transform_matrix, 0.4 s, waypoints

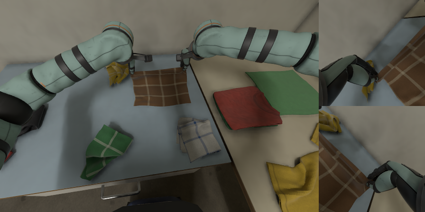R 664 -157 211, 2 0 -100, 100 6 2, 0, tips 12 38 102, 19 44 105, 4 45 104. L 652 58 215, 2 0 -100, -100 -6 -2, 0, tips 14 -36 103, 18 -47 105, 5 -41 103. Base. Head -5 38. Camera 228 -8 567, 57 -7 -82, -8 -100 2
right matrix: -0.061 0.998 0.018 0.664 0.998 0.061 0.003 -0.157 0.002 0.018 -1.000 0.211; gripper: 0.000; thumb: 0.012 0.038 0.102; index: 0.019 0.044 0.105; middle: 0.004 0.045 0.104
left matrix: 0.059 -0.998 0.017 0.652 -0.998 -0.059 -0.004 0.058 0.005 -0.016 -1.000 0.215; gripper: 0.000; thumb: 0.014 -0.036 0.103; index: 0.018 -0.047 0.105; middle: 0.005 -0.041 0.103
base: 0.000 0.000 0.000
head: -0.087 0.664

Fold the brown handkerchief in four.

right matrix: -0.061 0.998 0.017 0.637 0.998 0.061 0.002 -0.161 0.001 0.018 -1.000 0.197; thumb: 0.017 0.064 0.087; index: 0.016 0.023 0.094; middle: 0.004 0.036 0.100
left matrix: 0.058 -0.998 0.016 0.624 -0.998 -0.058 -0.003 0.057 0.004 -0.015 -1.000 0.199; thumb: 0.017 -0.065 0.087; index: 0.016 -0.025 0.094; middle: 0.004 -0.036 0.099
